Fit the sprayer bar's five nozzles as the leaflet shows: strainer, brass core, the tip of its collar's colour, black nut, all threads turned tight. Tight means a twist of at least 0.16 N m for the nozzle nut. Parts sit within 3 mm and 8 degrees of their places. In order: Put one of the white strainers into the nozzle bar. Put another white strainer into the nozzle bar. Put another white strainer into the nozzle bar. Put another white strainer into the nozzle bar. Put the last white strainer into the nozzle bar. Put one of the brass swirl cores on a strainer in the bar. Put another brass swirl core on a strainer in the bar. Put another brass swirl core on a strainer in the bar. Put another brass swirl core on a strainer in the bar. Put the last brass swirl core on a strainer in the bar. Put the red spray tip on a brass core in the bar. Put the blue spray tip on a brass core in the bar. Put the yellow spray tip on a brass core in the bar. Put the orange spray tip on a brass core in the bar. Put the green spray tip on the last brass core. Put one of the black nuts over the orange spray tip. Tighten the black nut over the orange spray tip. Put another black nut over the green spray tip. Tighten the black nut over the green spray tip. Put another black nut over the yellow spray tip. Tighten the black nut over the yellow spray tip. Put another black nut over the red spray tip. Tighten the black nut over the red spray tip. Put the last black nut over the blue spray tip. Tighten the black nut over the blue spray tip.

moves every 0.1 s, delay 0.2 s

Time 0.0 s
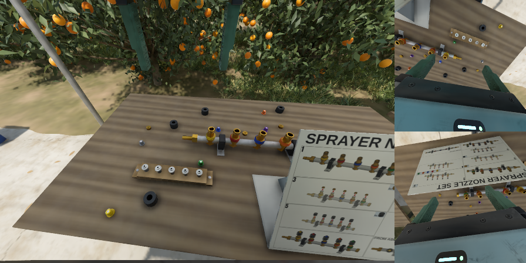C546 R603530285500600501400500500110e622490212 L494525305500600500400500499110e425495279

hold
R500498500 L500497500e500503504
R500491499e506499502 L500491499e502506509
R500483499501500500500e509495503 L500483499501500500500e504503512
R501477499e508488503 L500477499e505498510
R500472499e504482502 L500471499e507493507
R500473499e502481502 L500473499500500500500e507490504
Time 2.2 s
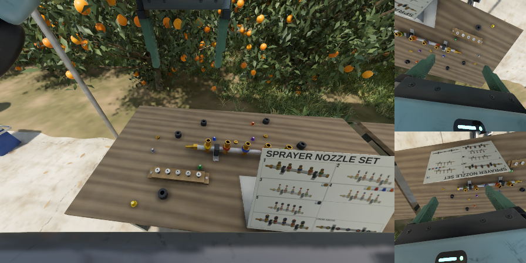C546 R603534301500600501400500500110e626497228 L493529320500600500400500499110e430510295

B501494499
B502489497
B504484495
B505479495
B505475494
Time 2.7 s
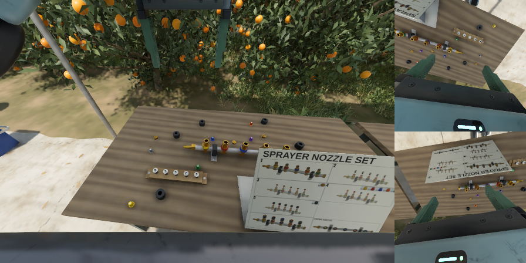C546 R603534300501600501400501500110e626497229 L493529320500600500400500499110e429510294

B505472493
B506469492
B507466492
B508464491
B508463491
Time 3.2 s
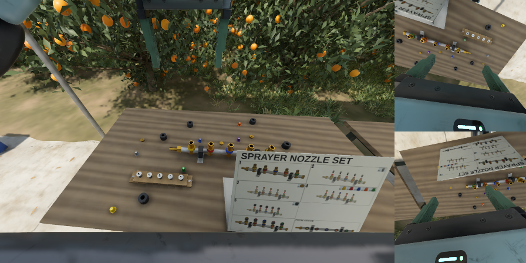C546 R603534300500600501400500500110e625497229 L493529320500600500400500499110e428510294

B508463491
B507463491
B507463490
B507465491
B507467492
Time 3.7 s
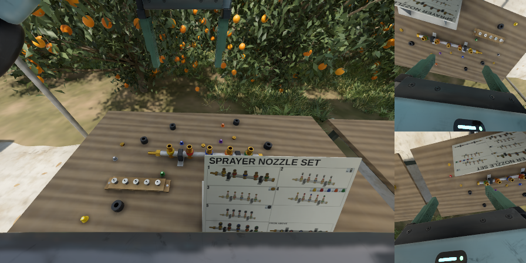C546 R603534300500600501400500500110e624497228 L493529320500600500400500499110e427510294

B506470493
B505473493
B505477494
B504481495
B503485496
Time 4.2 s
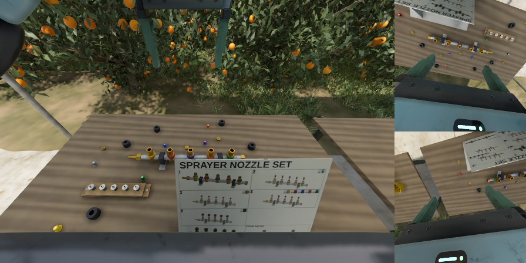C546 R603534300500600501400500500110e625497228 L493529320500600500400500499110e428510294

B502490497
hold
hold
hold
hold
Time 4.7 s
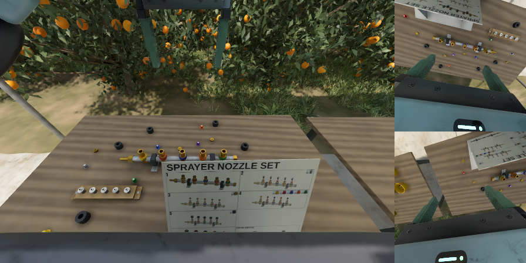C546 R603534300500600501400500500110e626497228 L493529320500600500400500499110e429510294

hold
L495501498500501500460e491495496
L486504495500503500460e481493494
L478516493500505500460e469495492
L474531491500505500460e462498491
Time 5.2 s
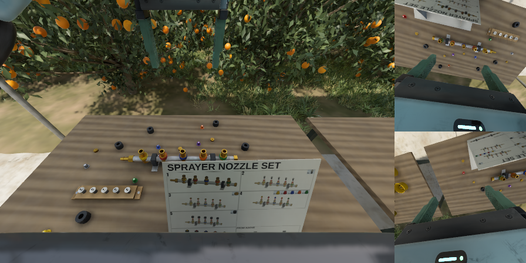C546 R603534300500600501400500500110e626497228 L492530319500600500400500500099e428509294

L472543491499506500460e460508494
L473543491500506500470
L472545491500506500500
L472544490500506500500
L472544490500507500500
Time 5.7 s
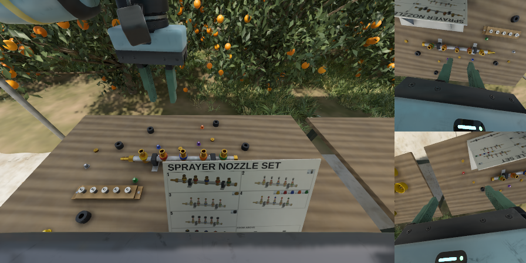C546 R603534300500600501400500500110e626497228 L480546315500600500400500509035e409512291

L472544490500507500500e468523492
L472544490499506500500
L472544491499506500500
L472544491500506500500
L472544490500506500500
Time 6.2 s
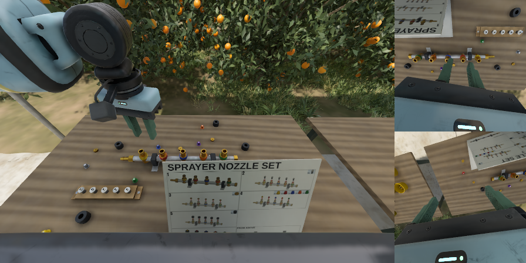C546 R603534300500600501400500500110e626497228 L463572309500600500402500522033e391525287

L472544490500506500500
L472544491500506500500
L472544491500506500500
L472544491500507500500
L472544490500507500500
